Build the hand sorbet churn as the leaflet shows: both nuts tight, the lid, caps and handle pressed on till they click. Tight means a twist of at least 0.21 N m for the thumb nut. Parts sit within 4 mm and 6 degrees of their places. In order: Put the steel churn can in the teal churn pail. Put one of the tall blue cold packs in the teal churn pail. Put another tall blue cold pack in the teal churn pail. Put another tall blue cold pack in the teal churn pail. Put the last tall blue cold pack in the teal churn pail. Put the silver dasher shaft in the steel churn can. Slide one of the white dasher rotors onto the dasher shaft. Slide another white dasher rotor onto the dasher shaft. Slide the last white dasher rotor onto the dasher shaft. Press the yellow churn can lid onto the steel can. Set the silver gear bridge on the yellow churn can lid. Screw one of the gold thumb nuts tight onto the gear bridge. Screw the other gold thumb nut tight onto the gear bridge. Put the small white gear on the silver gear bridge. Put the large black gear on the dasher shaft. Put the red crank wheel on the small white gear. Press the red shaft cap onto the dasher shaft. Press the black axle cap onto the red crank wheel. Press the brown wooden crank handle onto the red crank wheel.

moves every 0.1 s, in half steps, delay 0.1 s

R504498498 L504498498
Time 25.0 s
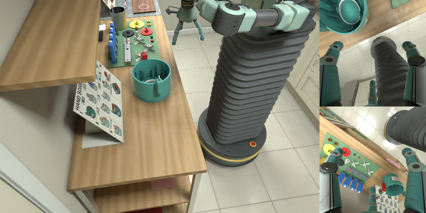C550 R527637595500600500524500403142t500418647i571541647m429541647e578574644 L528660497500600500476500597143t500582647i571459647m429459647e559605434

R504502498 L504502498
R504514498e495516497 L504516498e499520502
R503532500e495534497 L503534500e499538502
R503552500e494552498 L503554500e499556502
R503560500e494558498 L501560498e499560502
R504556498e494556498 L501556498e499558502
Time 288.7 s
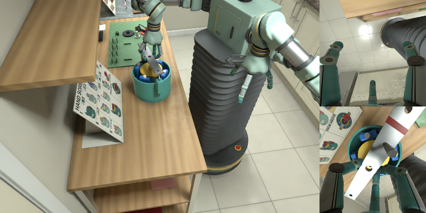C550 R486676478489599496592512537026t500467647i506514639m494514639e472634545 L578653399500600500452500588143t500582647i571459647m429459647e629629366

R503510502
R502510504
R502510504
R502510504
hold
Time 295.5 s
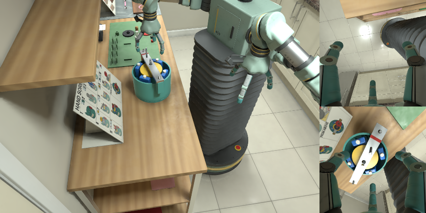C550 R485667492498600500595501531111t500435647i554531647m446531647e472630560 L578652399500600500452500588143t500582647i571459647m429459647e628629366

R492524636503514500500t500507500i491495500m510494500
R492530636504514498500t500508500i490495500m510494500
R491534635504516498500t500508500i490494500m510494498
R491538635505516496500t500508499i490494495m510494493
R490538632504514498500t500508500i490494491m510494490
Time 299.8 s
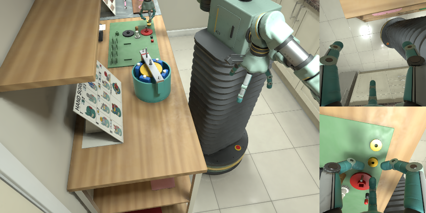C550 R472721650499600500597501476041t500471633i525514632m475514632e538640639 L578652400500600500452500588143t500582647i571459647m429459647e628629366

R503546500
R503534500
R503516500500500500500
hold
R503498500
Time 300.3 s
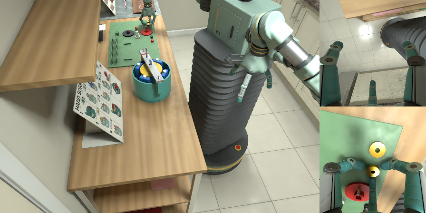C550 R472729650500600500597500476041t500471633i525514632m475514632e535641638 L578652400500600500452500588143t500582647i571459647m429459647e628629366

Rt500506500i496498500m503499500
Rt500512500i490495500m510495500
Rt500506497i493496496m507496497
Rt500501500i498499500m501499500
Rt500500499i496497498m504498498
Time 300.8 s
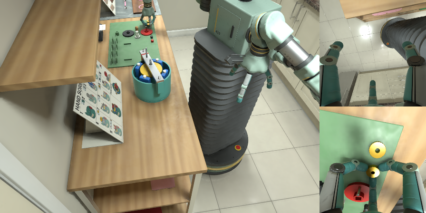C550 R472730650500600500597500476026t500480632i519511632m482511632e535641638 L578652400500600500452500588143t500582647i571459647m429459647e628629366

Rt500509495i486492492m514492492
Rt500517489i477487482m523487482
Rt500519487i476486479m524486479
Rt500515491i481489486m520488484
Rt500512493i486490491m517490487
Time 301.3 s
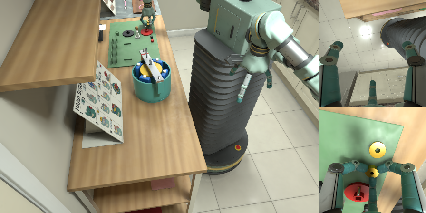C550 R472730650500600500597500476022t500480631i514510629m483509631e535641638 L578652400500600500452500588143t500582647i571459647m429459647e628629366

hold
Rm518490486
hold
hold
R503480500
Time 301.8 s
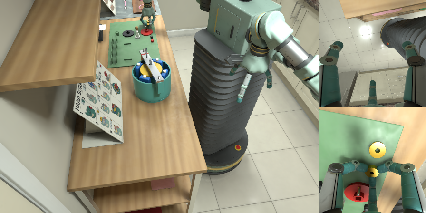C550 R472730650500600500597500476022t500480631i515510631m483509631e535641638 L578652400500600500452500588143t500582647i571459647m429459647e628629366

R502464497
R504444488500498500500t500511493i487490490m517490486
R503436471498496499500e521488505
R505430447498492499500t500513491i485488488m519489483e522488503
R506428426498488499500t500516490i482487486m521487481
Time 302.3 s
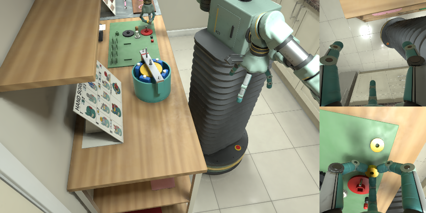C550 R472721647500600500597500477022t500480631i515509631m483509631e539639639 L578652400500600500452500588143t500582647i571459647m429459647e628629366

R505428403498482499500t500517488i480486483m523486478
R506430390498480499500
R506436380497478500500
R507440375497478500500t500517489i480486484e490496498
R506444373497478500500e477498494
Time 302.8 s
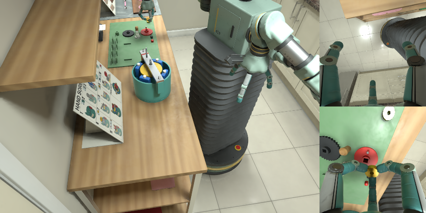C550 R474706625500600499600500491022t500480631i515509630m484509631e541635640 L578652399500600500452500588143t500582647i571459647m429459647e628629366

R507446371497478500500e467504491
R507450371496478499500
R506452373497478498500i481486485m522486478
R506454373497478498500
R507454371498476499500t500516490i482486486
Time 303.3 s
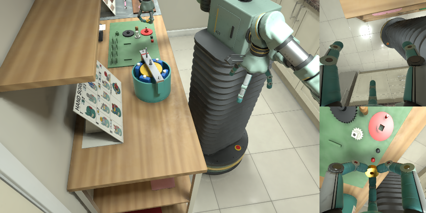C550 R475696597501600497600499508022t500480631i515509630m484509631e532636637 L578652399500600500452500588143t500582647i571459647m429459647e628629366

R507456368497476500500
R507458368497476500500
R506460370497478500500
R506460370496478499500
R504462369496478499500e394508428
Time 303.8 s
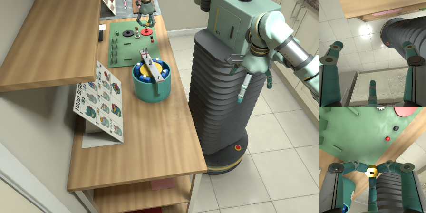C550 R476687569501600496597500525022t500480631i516509631m484509631e512638627 L578652399500600500452500588143t500582647i571459647m429459647e628629366

R504464369496476499500e392500417 Le500500500
R505468367497476500500
R505472367497476500500
R504476366498478499500
R501480366498478499500
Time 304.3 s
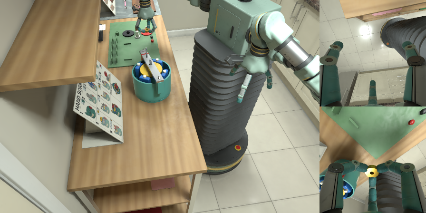C550 R478680540502600495591500542022t500480631i516509631m484509631e490638607 L578652399500600500452500588143t500582647i571459647m429459647e628629366

R500486368498478499500
R499492372497478500500i483487487m521485478
R497500386497482500500
R497504403497484500500
R497506427498488499500
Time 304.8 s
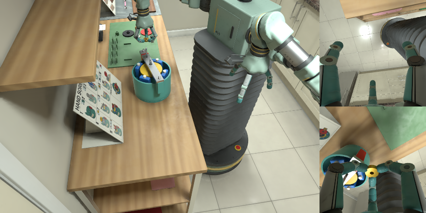C550 R477679512504600494583500555022t500480631i516509631m483509631e477637582 L578653399500600500452500588143t500582647i571459647m429459647e629629366

R498506450500490500500
R500504473
hold
Ri483486487m521485476
hold
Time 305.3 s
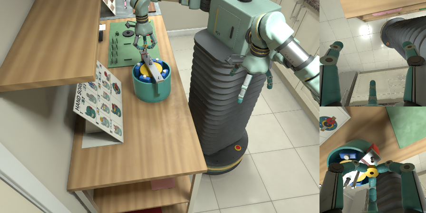C550 R477680503504600495580500560022t500480631i516509631m483509631e474637574 L578652399500600500452500588143t500582647i571459647m429459647e629629366

hold
hold
hold
R501498506
Rt500517489m522485476
hold
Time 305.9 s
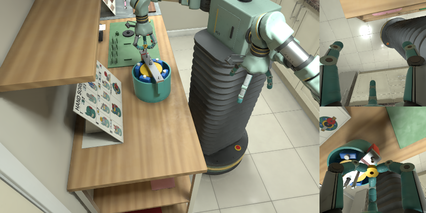C550 R477680503504600495580500560022t500479631i516508631m484509631e474638575 L578652399500600500452500588143t500582647i571459647m429459647e629629366

hold
hold
R494500505
R487504508503500502500
R483506510
R485506507503500502500
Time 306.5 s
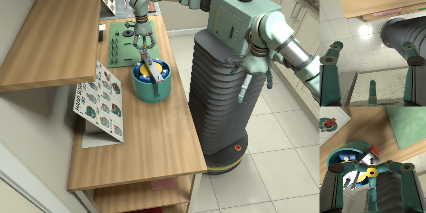C550 R475681504504600495580500560022t500480631i516508631m484509631e475637575 L578652399500600500452500588143t500582647i571459647m429459647e629629366

R491506506
R498506503502500501500
R500506503m521484475
R503506502
hold
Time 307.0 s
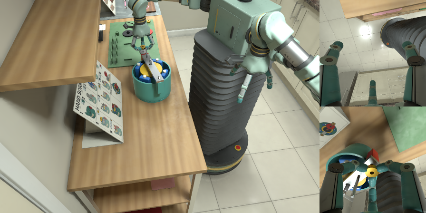C550 R474682505503600497580500560022t500479631i516508631m484508631e475638575 L578652399500600500452500588143t500582647i571459647m429459647e629629366

hold
Rt500519488m522484474
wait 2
R502498501t500518489i482486486
R502496501
R502498501
R502502501
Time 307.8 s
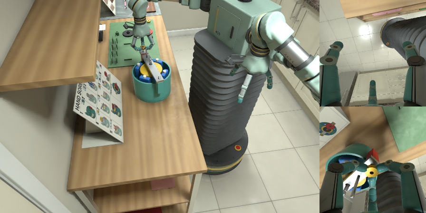C550 R474683505503600497580500560022t500479631i516508631m484508630e475638575 L578653399500600500452500588143t500582647i571459647m429459647e629629366

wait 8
R503502502
hold
Ri482487487m522483474
R502502504
hold
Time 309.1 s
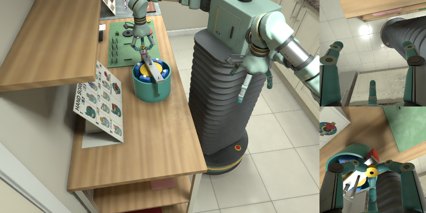C550 R474683504503600497580500560022t500479631i516508631m484508630e475638575 L578652399500600500452500588143t500582647i571459647m429459647e629629366

R501502506
R500502503
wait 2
R500502500
hold
R503502500
hold
R503502502
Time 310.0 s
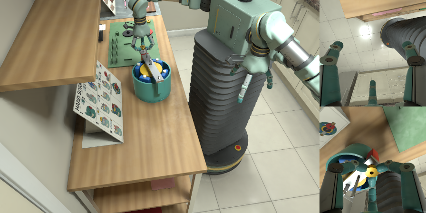C550 R474683504503600497580500560022t500479631i516508631m484508630e475638575 L578652399500600500452500588143t500582647i571459647m429459647e629629366

hold
hold
Ri483487488
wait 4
Rm521483473
hold
hold
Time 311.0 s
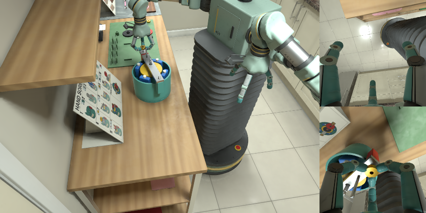C550 R474683504503600497580500560022t500479631i516508631m484508630e475638575 L578652399500600500452500588143t500582647i571459647m429459647e629629366

R502502501
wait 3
R504500501
R505500503
hold
R503502507
R501502506
R499502504
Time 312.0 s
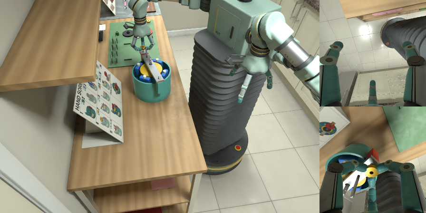C550 R474683505503600497580500560022t500478631i516508631m483507630e475638576 L578653399500600500452500588143t500582647i571459647m429459647e629629366

R498502503i484487489m522483474
hold
R497502500
R498502499
R501502498
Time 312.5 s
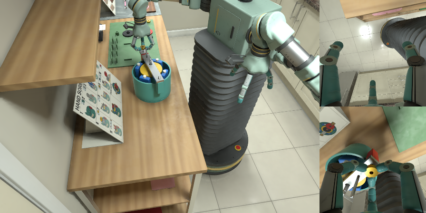C550 R474683505503600497580500560022t500479631i516508631m483507630e475638575 L578652399500600500452500588143t500582647i571459647m429459647e629629366

hold
R503502500
R504502501
R503502502
R500502503
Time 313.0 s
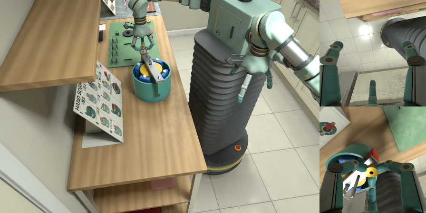C550 R474683505503600497580500560022t500478631i516508631m483507630e475638575 L578652399500600500452500588143t500582647i571459647m429459647e628629366

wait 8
R500502500
R503502500
hold
R504502501
R505502503t500518490i485487488m521483474
hold
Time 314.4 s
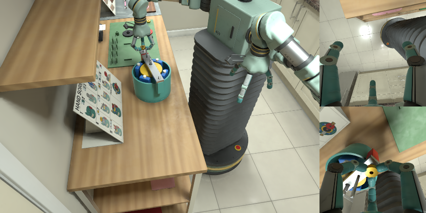C550 R474683504503600497580500560022t500478631i516508631m483507630e475638575 L578652399500600500452500588143t500582647i571459647m429459647e629629366

R503502507
R500502507
R498502506
R497502505
R496502502
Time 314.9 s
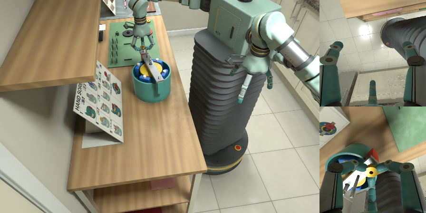C550 R474683505503600497580500560022t500478632i516507631m483507630e475638576 L578653399500600500452500588143t500582647i571459647m429459647e629629366

R496502499t500519488
R498502496
R502502497
R507502497
R507502500
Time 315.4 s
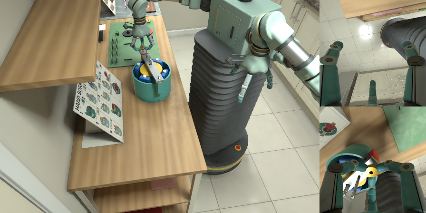C550 R473683504503600497580500560022t500478631i516507631m483507630e475638575 L578652399500600500452500588143t500582647i571459647m429459647e629629366

R509502501
R507502505
R503502507
hold
hold
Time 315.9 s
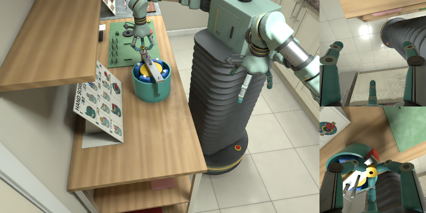C550 R474683504502600497580500560022t500478631i516507631m483507630e475638575 L578653399500600500452500588143t500582647i571459647m429459647e629629366

hold
hold
Ri486487489m521483475
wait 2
R500500503
R502496504
R502496504500500503500
hold
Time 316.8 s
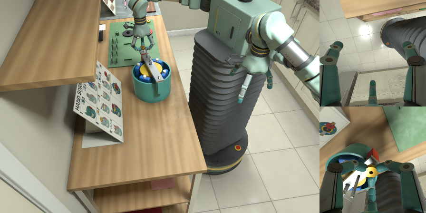C550 R474682505502600497580500560022t500478632i516507631m483507630e475638575 L578653399500600500452500588143t500582647i571459647m429459647e629629366

R502496504501500506500
R504496505501500506500
hold
hold
R502498501
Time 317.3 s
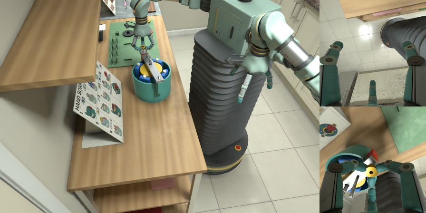C550 R474682505499600498580502560022t500478632i516507631m483507630e475637576 L578652399500600500452500588143t500582647i571459647m429459647e629629366

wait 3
R502496501502500501500
R503496500504500501500
hold
R502500501
R500504503502500501500
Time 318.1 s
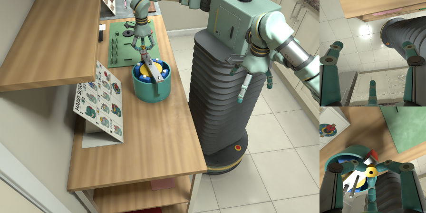C550 R474682505499600500580501560022t500478632i516507631m483507630e474636574 L578652399500600500452500588143t500582647i571459647m429459647e629629366

hold
R500504503
R500502503
hold
hold
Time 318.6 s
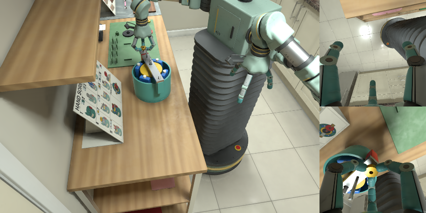C550 R474683505499600500580501560023t500478632i516507631m483507630e474637574 L578653399500600500452500588143t500582647i571459647m429459647e629629366

Rt500520487i487487489
R500500503
R500504503
R502510501
R502512501
R502510501
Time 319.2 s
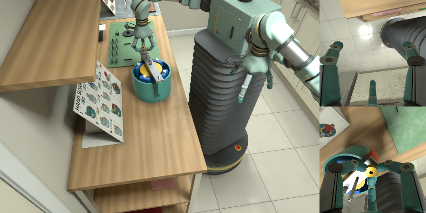C550 R474684505499600500580501560022t500478631i516507631m483507630e474638574 L578652399500600500452500588143t500582647i571459647m429459647e629629366

hold
R500502503m521484477
hold
hold
R500502503500528500500
R500502503500554500500
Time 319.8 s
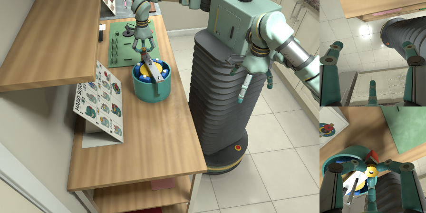C550 R474685505499600500580501559023t500478632i517507632m483506629e474638574 L578652399500600500452500588143t500582647i571459647m429459647e629629366

R502502501500576500500
R502502501500576500500t500515491i488491492m518488484
R500502503500556500500t500505498i496496498m506495496
R500502503t500499500i500501500m499500500
Rt500498500i501501500m498500500
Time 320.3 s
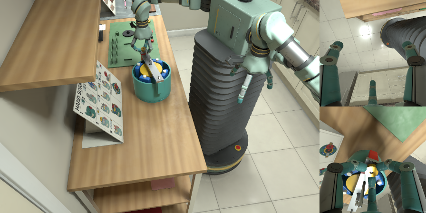C550 R474685504499600500599501517024t500477632i518506632m483507630e474641573 L578653399500600500452500588143t500582647i571459647m429459647e629629366

Rt500498500i502501500m498500500
Ri501500500m498500500
hold
hold
R502496501498460499500t500501500
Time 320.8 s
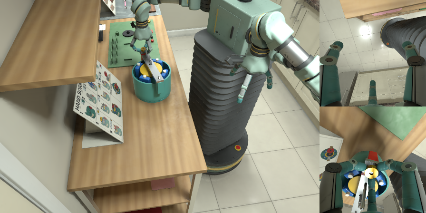C550 R474686504499600500599501515028t500475632i519508632m481508630e474641573 L578652399500600500452500588143t500582647i571459647m429459647e629629366

R500496503500418497500
R499496502500388497500
R499496502501380498500
R500496503500378500500
R500494503500378500500i500500499
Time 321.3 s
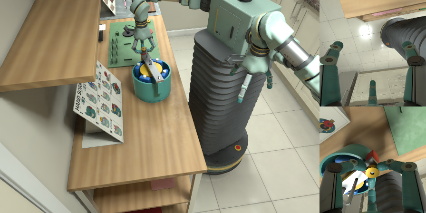C550 R474686504500600500570500572028t500476632i520508632m481508630e474637574 L578652399500600500452500588143t500582647i571459647m429459647e629629366

R499494502498378499500
R500494500498392499500t500504501i498502500m502502503
R502496501498460499500t500503499i495500498m502502501e500498497
R500498503500538500500t500509495i487495493m510497495
R500498503500596500500t500513491i481490486m517492487
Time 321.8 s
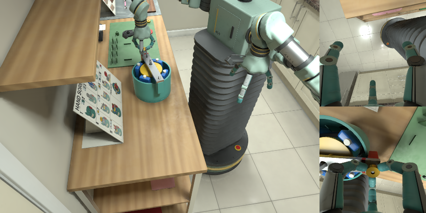C550 R474685504500600500516500599025t500479631i518509632m482509631e474633574 L578652399500600500452500588143t500582647i571459647m429459647e629629366

R502498504500618500500t500509495i486493491m512494492
R503496502499622502500t500507497i488494493m510495494
R503496502499622502500i487493492m511495493
R503496502500622500500t500508496
R503498502500608500500t500506497i490494494m509496495
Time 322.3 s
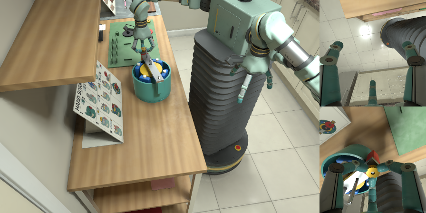C550 R474685504500600499587501549023t500480631i517509631m483508630e474638574 L578652399500600500452500588143t500582647i571459647m429459647e629629366

R502498504501542498500t500502499i496498498m503498498
R502498504500462500500t500499500i500501500m499500500e500498497
R502498504500404500500t500498500i502501500m498501500
R502498501500382500500t500498500i502501500m499502500
R502498501500378500500
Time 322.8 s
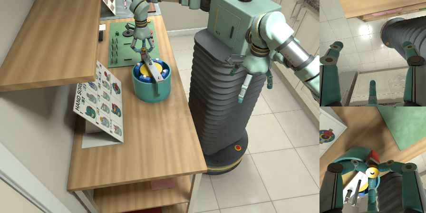C550 R474685504500600500582500558027t500478632i518510632m480509631e474639574 L578652399500600500452500588143t500582647i571459647m429459647e629629366

R500496503500378500500
R500498503500378500500
R500498503500392500500t500503501i498499501m502500502
R502498501500460500500t500507497i491495495m508497496
R502496501497538500500t500514492i482490487m518491488
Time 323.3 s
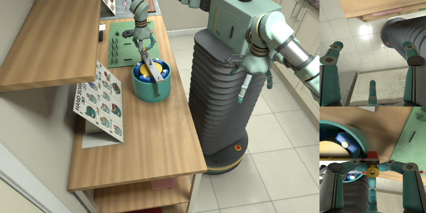C550 R474685504500600501507499600025t500479632i518511632m482510632e475632574 L578652399500600500452500588143t500582647i571459647m429459647e629629366

R502498501498596499500t500517489i478487481m522488482
R502496501500618500500t500513492i482489486m516489487
R502496501500622500500t500509495i487492492m511492493
R502496501502622501500t500507496i491494494m507494495e495530489
R502496501500622500500t500507496
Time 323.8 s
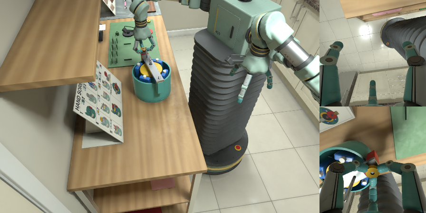C550 R474685504500600500577500564022t500480631i516510631m484510631e474637574 L578652399500600500452500588143t500582647i571459647m429459647e629629366

R502496501500608500500t500506497i493496495m506495496
R500496503500542500500t500502499i497498499m503498499
R500496503500462500500t500499500i501500500m501500500
R500498503500404500500t500498500i501501500m499501500
R502498501500382500500t500497499i502501499m499501499
